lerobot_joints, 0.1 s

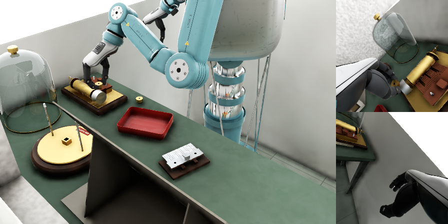R joints -2 13 -43 134 -22 -91 39, 323 -89 95, 0 0 -100, 100 0 0, 55, tips 15 12 124, 21 82 126, 4 82 125. L joints 9 30 -22 126 -9 -108 76, 397 306 102, 0 0 -100, -60 -80 0, 16, tips 16 -31 124, 23 -62 126, 6 -61 125. Torso joints 311. Base. Camera -24 1139 617, 19 -80 -57, -98 -22 -1
{"right_j1.pos": -2.2, "right_j2.pos": 12.7, "right_j3.pos": -42.7, "right_j4.pos": 134.1, "right_j5.pos": -22.1, "right_j6.pos": -90.8, "right_j7.pos": 38.9, "right_grip.pos": 57, "right_thumb_x.pos": 15.2, "right_thumb_y.pos": 12.1, "right_thumb_z.pos": 124.2, "right_index_x.pos": 21.1, "right_index_y.pos": 81.8, "right_index_z.pos": 125.6, "right_middle_x.pos": 4.2, "right_middle_y.pos": 82.0, "right_middle_z.pos": 125.4, "left_j1.pos": 9.0, "left_j2.pos": 29.7, "left_j3.pos": -22.2, "left_j4.pos": 126.0, "left_j5.pos": -8.6, "left_j6.pos": -107.7, "left_j7.pos": 76.1, "left_grip.pos": 17, "left_thumb_x.pos": 15.8, "left_thumb_y.pos": -30.7, "left_thumb_z.pos": 124.3, "left_index_x.pos": 23.2, "left_index_y.pos": -62.2, "left_index_z.pos": 125.5, "left_middle_x.pos": 5.8, "left_middle_y.pos": -60.9, "left_middle_z.pos": 125.0, "t1.pos": 310.5, "forward.pos": 0.0, "left.pos": 0.0, "turn_left.pos": 0.0}

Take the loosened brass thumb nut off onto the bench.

{"right_j1.pos": -2.2, "right_j2.pos": 12.7, "right_j3.pos": -42.7, "right_j4.pos": 134.1, "right_j5.pos": -22.2, "right_j6.pos": -90.9, "right_j7.pos": 38.9, "right_grip.pos": 58, "right_thumb_x.pos": 15.3, "right_thumb_y.pos": 11.4, "right_thumb_z.pos": 124.4, "right_index_x.pos": 21.1, "right_index_y.pos": 82.6, "right_index_z.pos": 125.7, "right_middle_x.pos": 4.2, "right_middle_y.pos": 82.2, "right_middle_z.pos": 125.4, "left_j1.pos": 0.0, "left_j2.pos": 34.6, "left_j3.pos": -13.9, "left_j4.pos": 129.5, "left_j5.pos": -5.2, "left_j6.pos": -104.1, "left_j7.pos": 77.6, "left_grip.pos": 1, "left_thumb_x.pos": 17.9, "left_thumb_y.pos": -48.9, "left_thumb_z.pos": 118.2, "left_index_x.pos": 21.4, "left_index_y.pos": -50.8, "left_index_z.pos": 121.6, "left_middle_x.pos": 5.7, "left_middle_y.pos": -53.2, "left_middle_z.pos": 121.8, "t1.pos": 310.6, "forward.pos": 0.0, "left.pos": 0.0, "turn_left.pos": 0.0}
